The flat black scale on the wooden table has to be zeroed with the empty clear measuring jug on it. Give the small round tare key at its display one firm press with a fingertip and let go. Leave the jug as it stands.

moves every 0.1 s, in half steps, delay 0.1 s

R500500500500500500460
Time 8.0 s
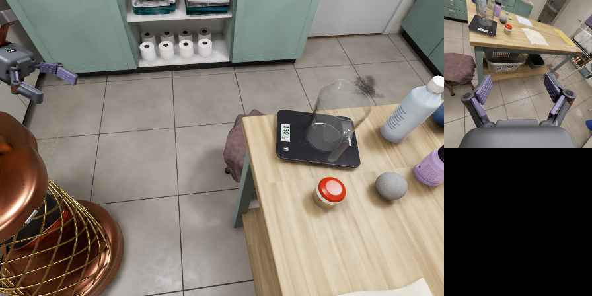C557 R415612356587534466480460410096e332563333

R507500500500500500460
R518502499502500499460
R539508495504498500460
R563514492507496500460
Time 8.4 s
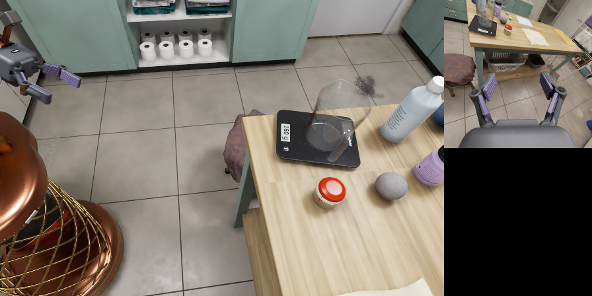C557 R419612356588535466481462410074e334563333

R585518490507496500460
R600520491510496501460
R608524489512494500460
R609528488512494500460
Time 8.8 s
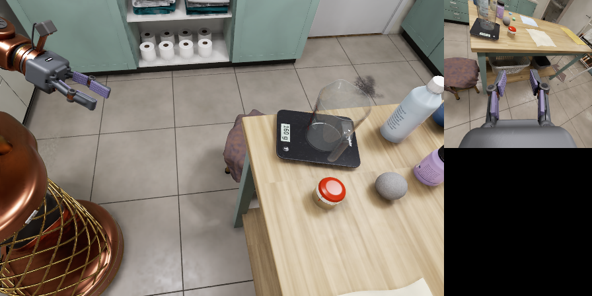C557 R436616354588537470482466408042e342565335

R608528489512494500463
R609528488512492500500
R608528486511492498500
R608530489511494498500
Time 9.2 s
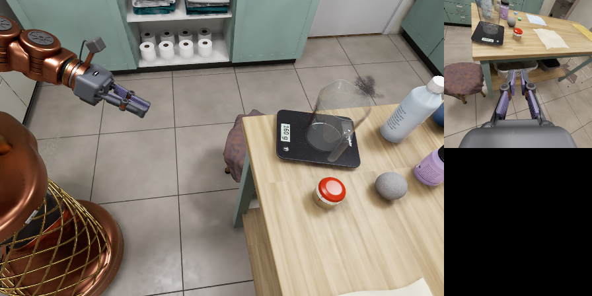C557 R459622352588540476486473405006e358569335

R609530490511494498500
R608534489511494498500
R607532487512494497500
R605536488511494498500
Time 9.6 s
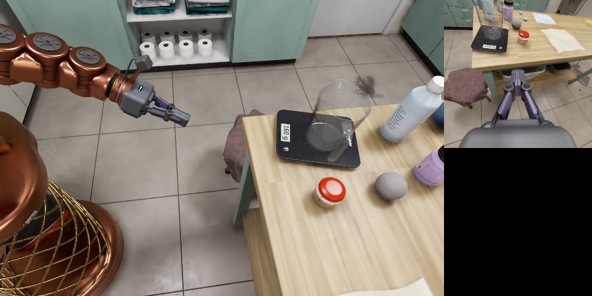C557 R484630350589542482489482402000e380578336

R606534490511492498500
R606536490511494498500
R604538491511494498500
R606538490512494497500
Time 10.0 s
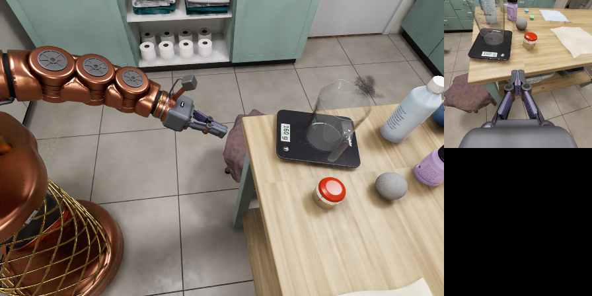C557 R504636348589543487492488401000e393586336

R596536489511494498500
R581530491508496498500
R569522491508496498500
R567522495508496498500
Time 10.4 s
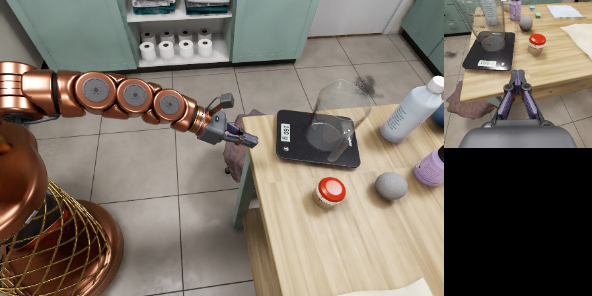C557 R524645346589545494495495400000e410600339

R568522492507498496500
R558522495505498497500
R540516497503498498500
R522508498
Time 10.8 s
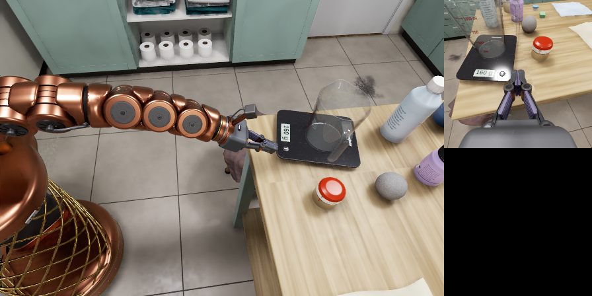C557 R535649346590544497497499400000e420609341

R509502499502498499500
R502500499
hold
hold
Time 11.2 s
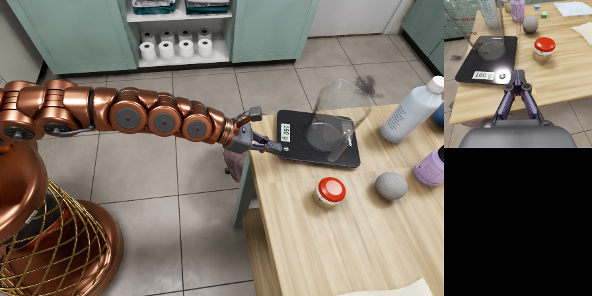C557 R536650345590544498497500400000e421610340

R512506512
R525514527
R540526543
R545532552
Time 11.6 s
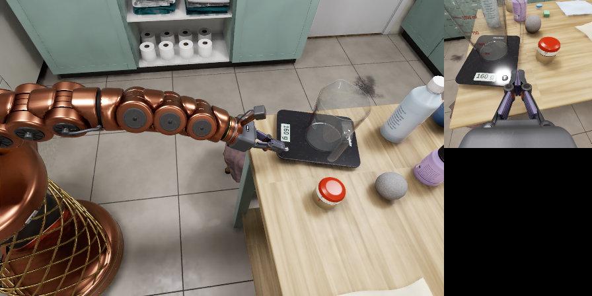C557 R541652350590544498497500400000e425616344

R538542547
R526544531
R514536515
R505534504
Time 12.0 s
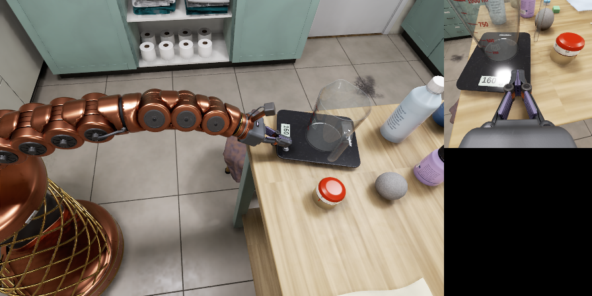C557 R547661358589545498497500400000e431630350

R500518500
R499514498
R500512500
R500510500
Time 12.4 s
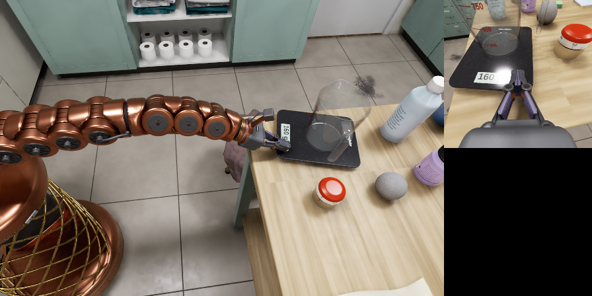C557 R547664358590544498497500400000e431631350

hold
hold
hold
R500496500
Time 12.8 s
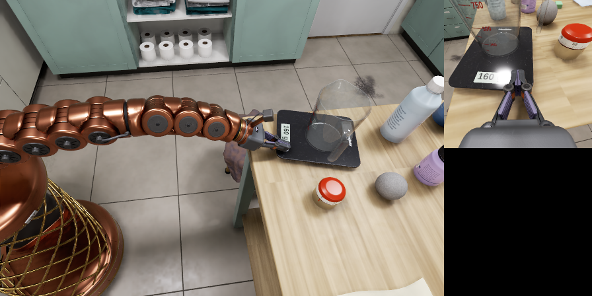C557 R547665358590543498497500400000e431631350

R500482500501500502540
R496462500500500500540
R489444497500500500540
R472426500500500500540
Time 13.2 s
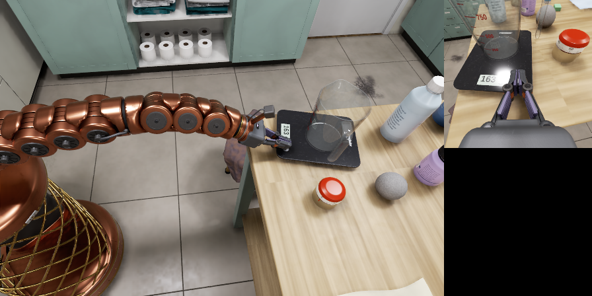C557 R546658358590543498497500400009e430627350

R456420501500500500540
R441424503500500500540
R436430502501500502540
R436440502501500502540
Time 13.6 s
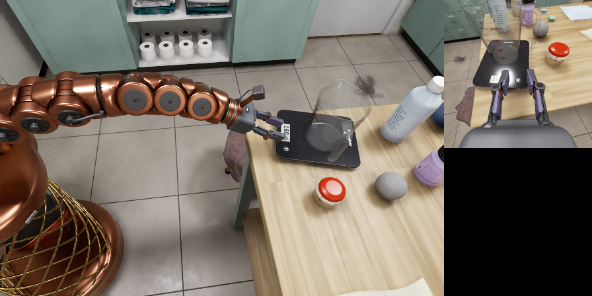C557 R537644358590543498497500400039e423612349

R440452501498500501540
R453472500499502503540
R467478499499502503535
R483492499
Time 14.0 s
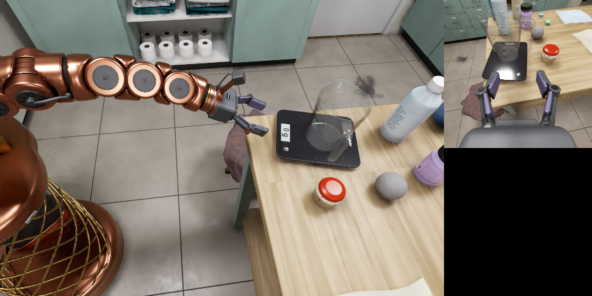C557 R526635358590543498497500400075e412597347

R492494498500500500500
hold
hold
hold
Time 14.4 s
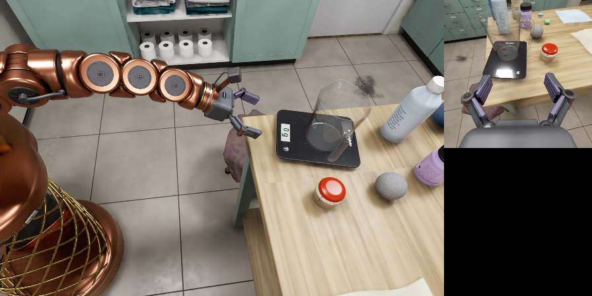C557 R524634358590544497497500400096e410595347

hold
hold
hold
hold
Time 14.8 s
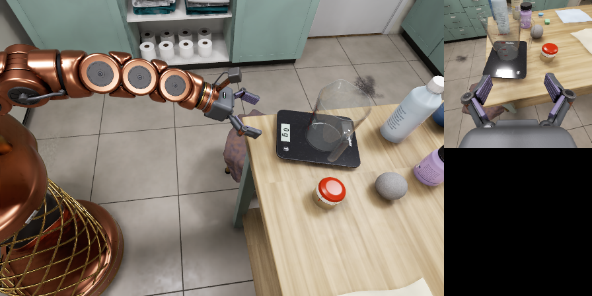C557 R524634358590544497497500400096e410595347

hold
hold
hold
hold
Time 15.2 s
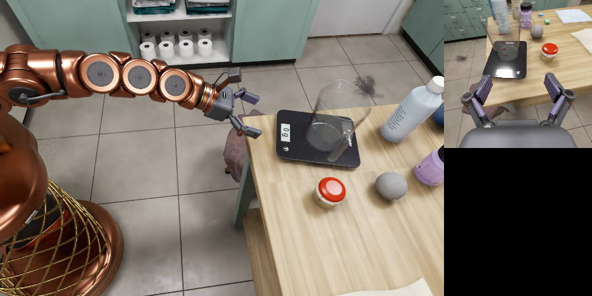C557 R524634358590544497497500400096e410595347

done
